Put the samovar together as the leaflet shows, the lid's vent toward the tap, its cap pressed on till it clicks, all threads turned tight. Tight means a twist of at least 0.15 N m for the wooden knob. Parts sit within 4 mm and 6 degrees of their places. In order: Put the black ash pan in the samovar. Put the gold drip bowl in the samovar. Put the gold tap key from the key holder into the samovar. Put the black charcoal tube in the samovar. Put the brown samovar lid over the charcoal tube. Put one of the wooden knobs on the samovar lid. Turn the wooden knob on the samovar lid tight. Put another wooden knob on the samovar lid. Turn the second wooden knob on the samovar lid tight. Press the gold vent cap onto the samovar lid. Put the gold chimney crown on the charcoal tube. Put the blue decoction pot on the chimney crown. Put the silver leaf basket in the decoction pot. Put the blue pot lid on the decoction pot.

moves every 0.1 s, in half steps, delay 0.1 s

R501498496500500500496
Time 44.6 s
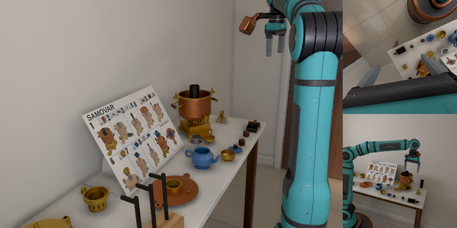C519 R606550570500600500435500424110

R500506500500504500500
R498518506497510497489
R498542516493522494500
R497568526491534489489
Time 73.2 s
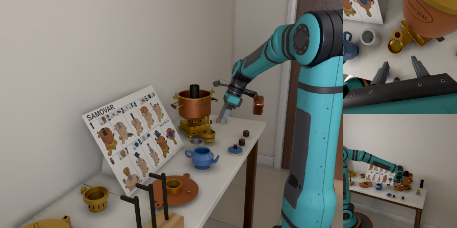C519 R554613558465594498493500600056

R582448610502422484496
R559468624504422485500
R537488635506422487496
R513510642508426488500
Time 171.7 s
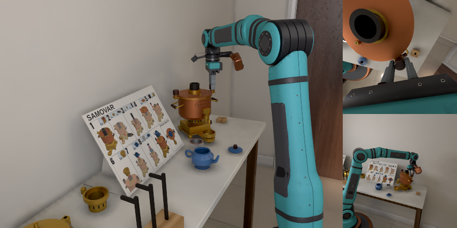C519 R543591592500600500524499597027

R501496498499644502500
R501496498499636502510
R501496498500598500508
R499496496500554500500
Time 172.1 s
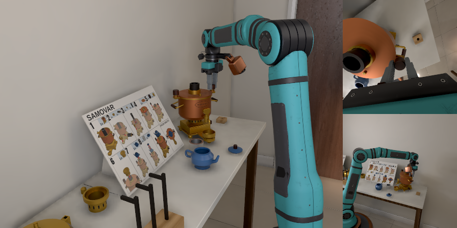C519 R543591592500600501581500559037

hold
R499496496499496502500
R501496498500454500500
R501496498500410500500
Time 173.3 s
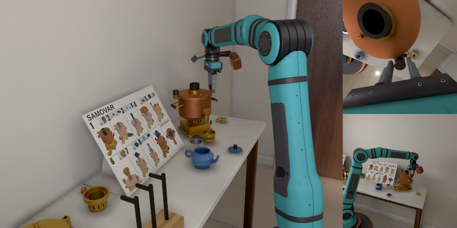C519 R542591592500600500459500591035

R501496496502356501500
R501496496500356500500
R501496496500356500500
R501498498500356500500
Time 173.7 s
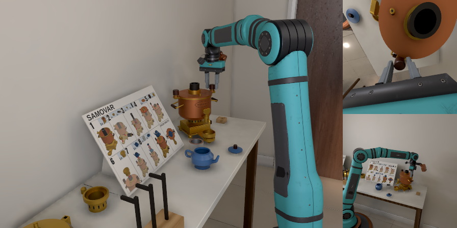C519 R542591592500600500403500522035

R501498498500356500500
R501496498500356500500
R501496498500356500500
R501496498499356502500
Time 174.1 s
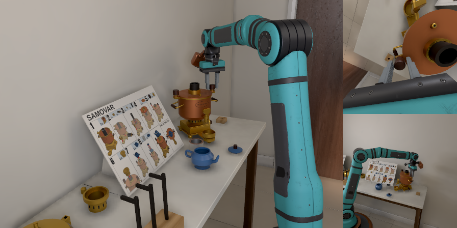C519 R542591592501600500412501453035

R501498496499356502500
R501498496499356502500
R501498498500356500500
R501496498500356500500
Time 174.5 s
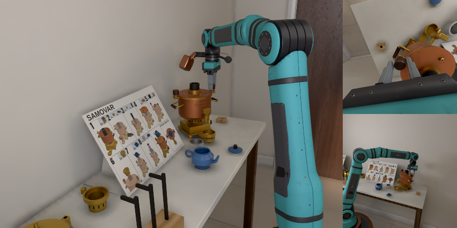C519 R543591592500600500475500403035

R501496498500356500500
R501496498500356500500
R501496498500356500500
R499498498500362500500
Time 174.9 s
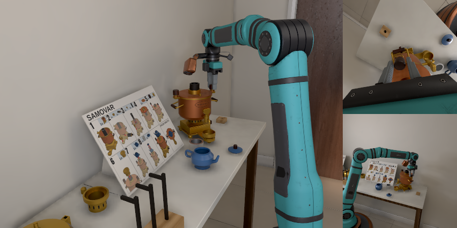C519 R543591592500600500554501416035

R499498498500402500500
R499498496501446498500
hold
hold
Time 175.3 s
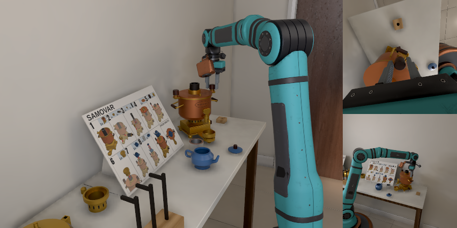C519 R542591592500600500589501455035

R501496498500500500500
hold
hold
R501496498500500500489
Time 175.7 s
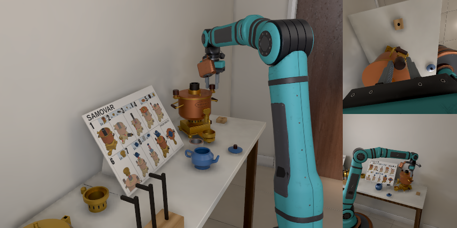C519 R542591592500600500590500456035

hold
hold
hold
R501498496500524500500
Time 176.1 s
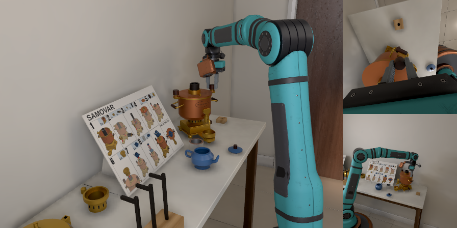C519 R543591592500600500589500455027

R501498496500568500496
R501498496500610500500
R501498498500636500500
R501498498500644500500
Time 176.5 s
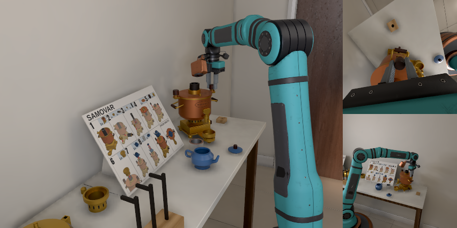C519 R543591592500600500550500413027

R501496498500644500500
R501496498500644500500
R501496498502644501500
R501496498502644501500
